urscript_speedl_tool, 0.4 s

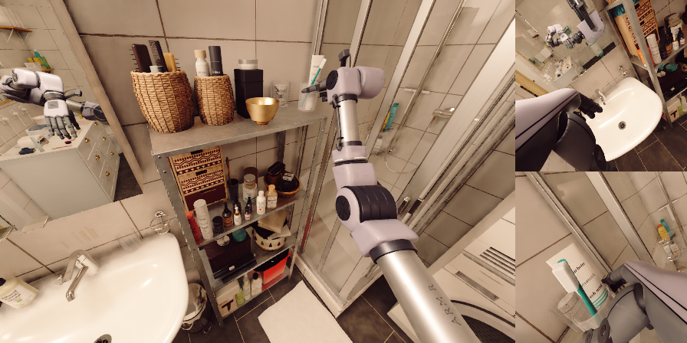R 195 109 698, -74 31 61, 63 0 77, 62, tips 15 11 125, 24 90 128, 5 86 126, -12 43 56, -28 40 51. L -344 302 -114, 0 100 0, 50 0 -86, 96, tips 15 12 123, 26 -105 124, 5 -106 125, -16 -106 122, -40 -102 103. Base. Head -30 34. Camera 1608, 0 57 82, 100 0 0

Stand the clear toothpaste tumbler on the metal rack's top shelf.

speedl(in_tool([-0.022, 0.010, 0.036, 0.02, 0.00, 0.00]), a=5) # right
rq_move(130) # right
set_thumb([0.000, 0.000, 0.000]) # right
set_index([0.000, 0.000, 0.000]) # right
set_middle([0.000, 0.000, 0.000]) # right
set_ring([0.000, 0.000, 0.000]) # right
set_little([0.000, 0.000, 0.000]) # right
speedl(in_tool([0.000, 0.000, 0.000, 0.00, 0.00, 0.00]), a=5) # left
rq_move(0) # left
set_thumb([0.000, 0.000, 0.000]) # left
set_index([0.000, 0.000, 0.000]) # left
set_middle([0.000, 0.000, 0.000]) # left
set_ring([0.000, 0.000, 0.000]) # left
set_little([0.000, 0.000, 0.000]) # left
set_base([0.000, 0.000, 0.000])
set_head([0.00, 0.00])
